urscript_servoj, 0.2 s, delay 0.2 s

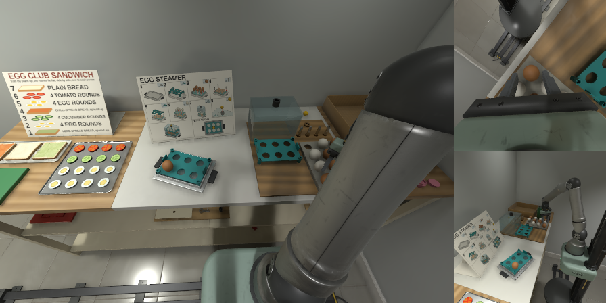R joints 26 18 -16 114 6 61 0, 349 -253 94, -15 15 -98, 71 70 0, 51. Torso joints 478. Base. Head -2 49. Camera 10 147 626, 65 -3 -76, -4 -100 0
servoj([0.4508, 0.3140, -0.2860, 1.9834, 0.1116, 1.0702, -0.0054])
rq_move(136)
set_torso([0.478])
set_base([0.000, 0.000, 0.0000])
set_head([-0.0418, 0.8603])

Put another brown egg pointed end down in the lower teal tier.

servoj([0.4533, 0.3458, -0.2808, 2.0036, 0.1239, 1.0194, -0.0128])
set_head([-0.0444, 0.8595])
